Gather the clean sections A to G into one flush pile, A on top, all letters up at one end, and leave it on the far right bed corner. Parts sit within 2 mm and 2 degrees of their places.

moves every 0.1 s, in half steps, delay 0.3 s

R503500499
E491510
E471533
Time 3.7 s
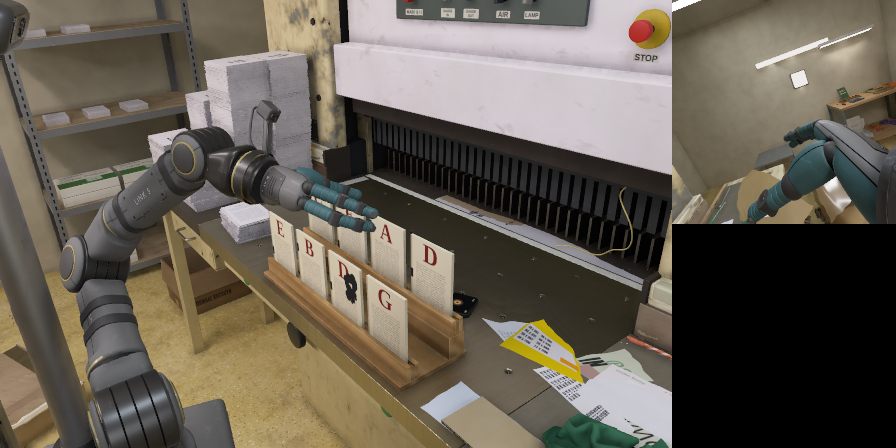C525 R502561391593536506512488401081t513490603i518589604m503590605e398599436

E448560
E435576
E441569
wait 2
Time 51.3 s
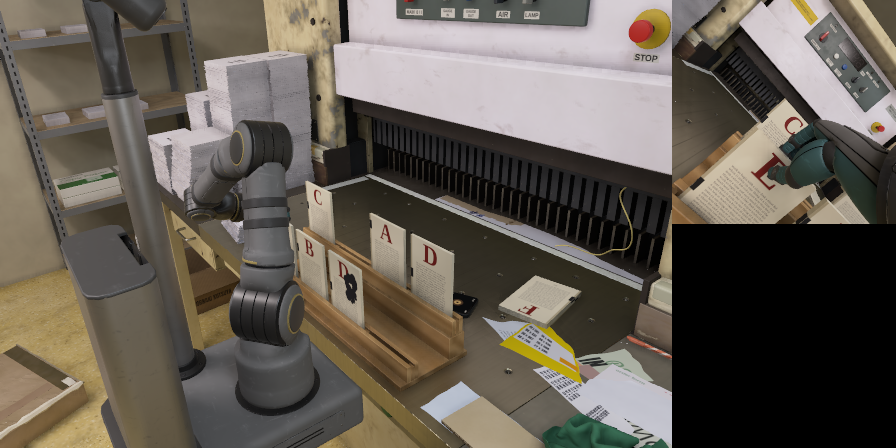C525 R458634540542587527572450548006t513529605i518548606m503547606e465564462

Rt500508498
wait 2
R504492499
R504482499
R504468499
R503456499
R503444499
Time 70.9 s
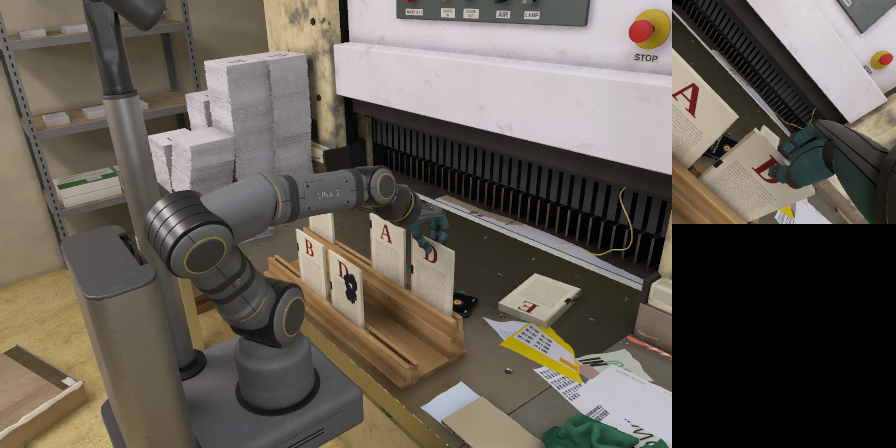C525 R536619473518598512581478554003t513531604i518546605m503546605e449572400

R514444503508518501500
R522454505512530502500
R527464509514542503500
R532474513516552503500
R537484516518558504500
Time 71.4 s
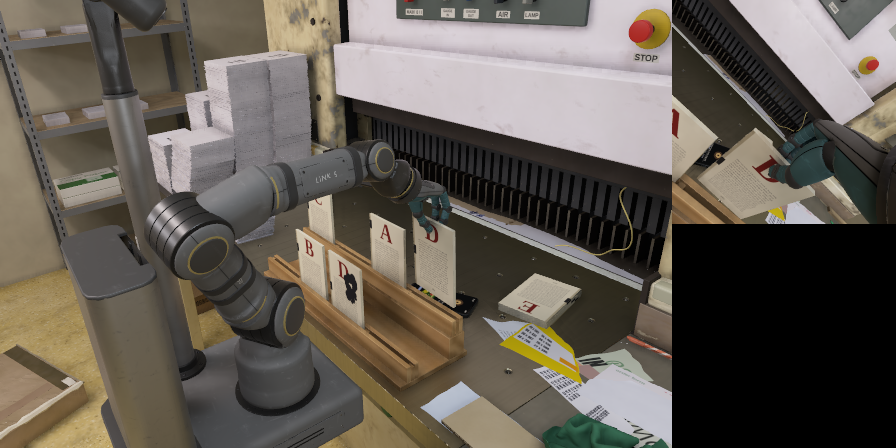C525 R537608473518597513583478551003t513531604i518546605m503546605e450572400

R540492520520564504500
R544498521521568507500
R545504523521572507500
R549510525520572509500
R551514525520574511500
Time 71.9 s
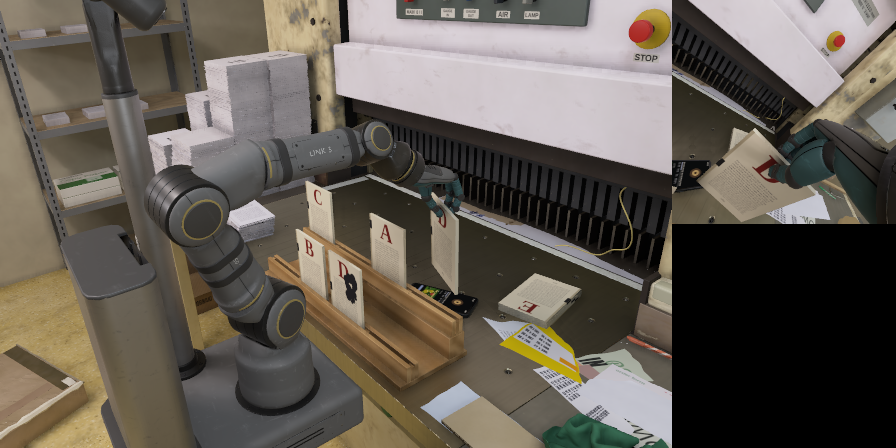C525 R543602476521596516595476518003t513531604i518546605m503546605e447566412

R553518526521572513500
R554522526522574516500
R555524525522572516500
R557528525523572518500
R557530525523570518500
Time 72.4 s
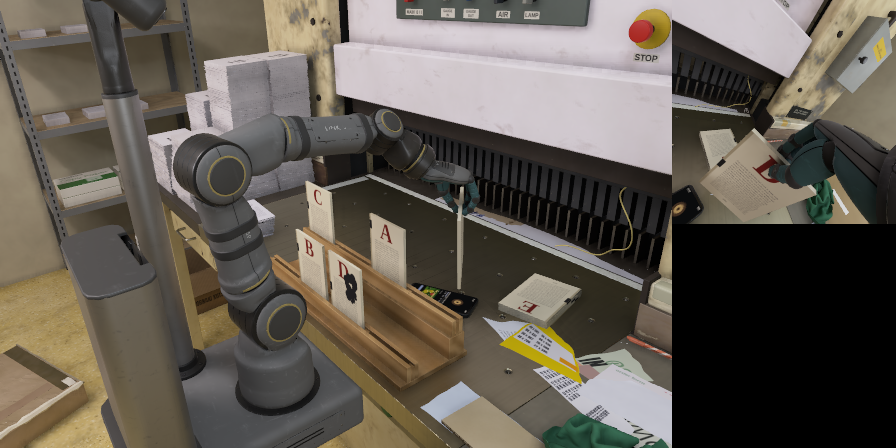C525 R552604480523596518593484468003t513531604i518546605m503546605e454560430

R558532523527570520500
R558534523529568520500
R558534521532566519500
R559536520534566518500
R559538520537564514500
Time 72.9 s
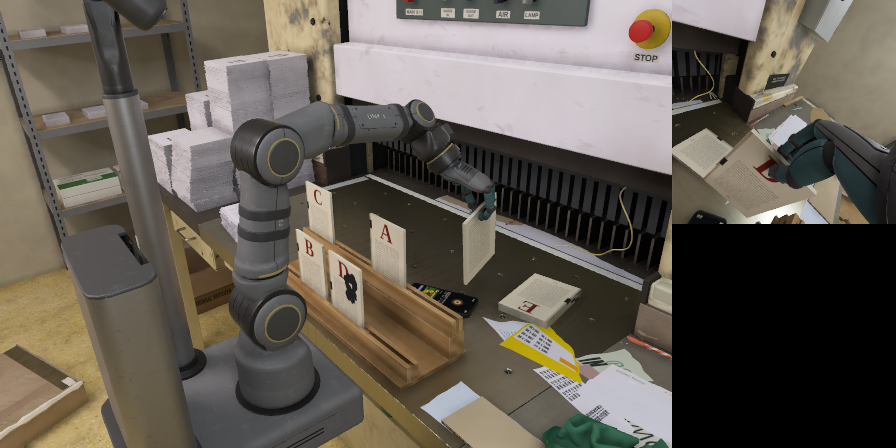C525 R563609486521595523568503427002t513531604i518546605m503546605e472560443

R557540519540564513500
R556540516542562514500
R554540514544562513500
R553540513545560511500
R551540513546560509500
